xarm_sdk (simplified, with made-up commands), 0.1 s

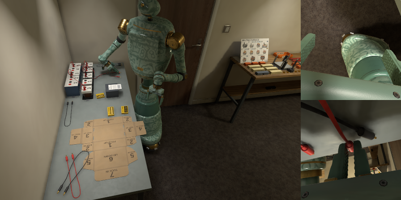R -6 -396 24, -46 55 -70, -77 -64 0, 11. L 283 237 121, 19 0 -98, 0 -100 1, 110. Base. Camera 1256 755 1036, -67 -38 -64, -53 84 6
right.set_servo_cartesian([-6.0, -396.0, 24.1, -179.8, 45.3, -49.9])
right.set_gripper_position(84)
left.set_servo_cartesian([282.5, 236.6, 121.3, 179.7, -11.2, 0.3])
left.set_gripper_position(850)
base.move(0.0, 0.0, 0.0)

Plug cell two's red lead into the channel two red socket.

right.set_servo_cartesian([21.5, -404.6, 61.7, -180.0, 39.0, -50.5])
right.set_gripper_position(0)
left.set_servo_cartesian([282.4, 236.9, 121.4, 179.7, -11.2, 0.3])
